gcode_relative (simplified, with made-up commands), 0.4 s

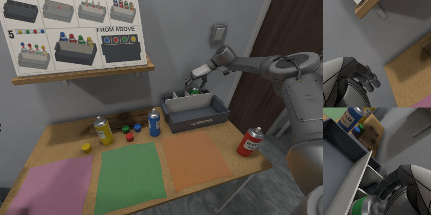R 770 -405 146, 26 -4 -97, 16 99 0, 67, tips 12 9 134, 25 92 136, 7 92 136, -11 92 132. L 489 397 249, -3 14 -99, -99 -15 1, 69, tips 12 -8 134, 25 -93 135, 6 -93 135, -11 -94 131. Base. Head -15 38. Camera 139 -22 546, 76 -20 -62, -26 -97 0

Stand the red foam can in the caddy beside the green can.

T1 G91 G1 X-10.1 Y-1.1 Z52.0
T1 M100 (index) 0.0 1.2 0.0
T1 M100 (middle) -0.9 0.5 0.0
T2 G91 G1 X0.0 Y0.0 Z0.0 A0.0 B0.0 C0.0 S69.2
